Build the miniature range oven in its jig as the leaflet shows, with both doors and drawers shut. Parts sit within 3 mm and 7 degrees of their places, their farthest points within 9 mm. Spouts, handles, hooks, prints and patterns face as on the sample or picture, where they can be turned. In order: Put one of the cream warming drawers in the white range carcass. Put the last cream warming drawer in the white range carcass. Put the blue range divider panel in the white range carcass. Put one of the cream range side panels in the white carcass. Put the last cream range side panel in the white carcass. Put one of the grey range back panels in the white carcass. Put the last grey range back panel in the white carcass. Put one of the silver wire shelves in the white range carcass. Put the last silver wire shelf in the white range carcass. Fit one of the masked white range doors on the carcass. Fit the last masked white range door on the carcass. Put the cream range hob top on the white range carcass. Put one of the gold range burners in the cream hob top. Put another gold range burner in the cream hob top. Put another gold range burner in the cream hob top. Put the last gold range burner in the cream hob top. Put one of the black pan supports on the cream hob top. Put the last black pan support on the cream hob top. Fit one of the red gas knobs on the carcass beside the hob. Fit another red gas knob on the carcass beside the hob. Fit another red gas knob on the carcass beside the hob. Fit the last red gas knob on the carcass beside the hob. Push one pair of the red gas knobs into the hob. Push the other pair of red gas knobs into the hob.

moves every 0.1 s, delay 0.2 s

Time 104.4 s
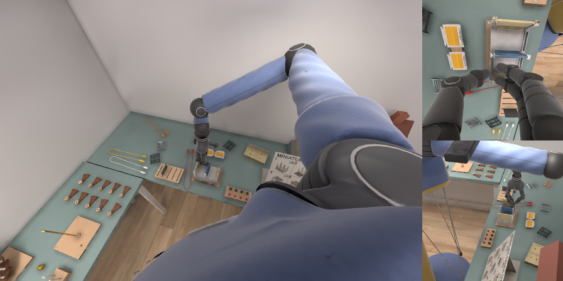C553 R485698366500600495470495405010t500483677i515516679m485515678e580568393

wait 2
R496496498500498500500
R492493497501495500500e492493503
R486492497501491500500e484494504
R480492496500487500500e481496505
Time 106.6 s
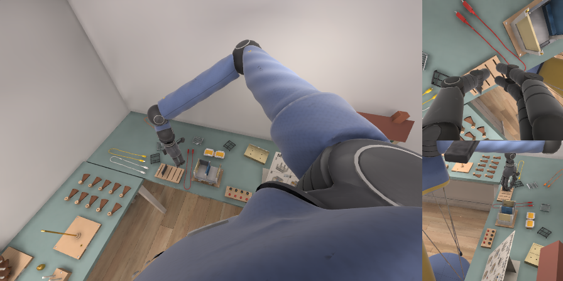C553 R442701361504600498567496426010t500483677i515516679m485516678e527567397

R474506495500483500500
R475507495500483500500
R477506496500484500500
R479506496500486500500
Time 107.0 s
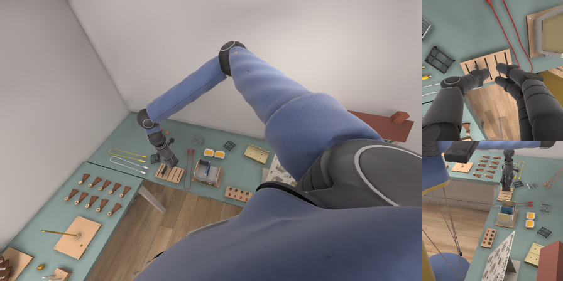C553 R431704360505600499585496447010t500483677i515516679m485516678e514567394

R483505496500489500500
R487504497501491500500
R490503498501493500500
R493503498500495500500
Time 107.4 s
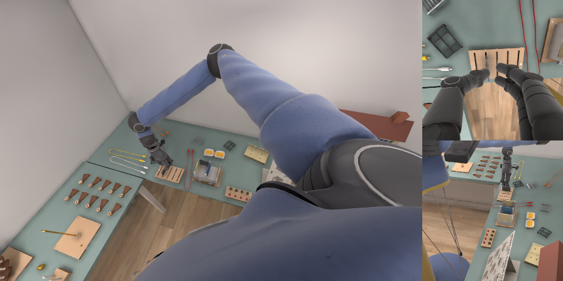C553 R423707359505600499593495464010t500483677i515516679m485516678e505568392

R495502498500497500500
R497501499
R498500499500499500500
hold
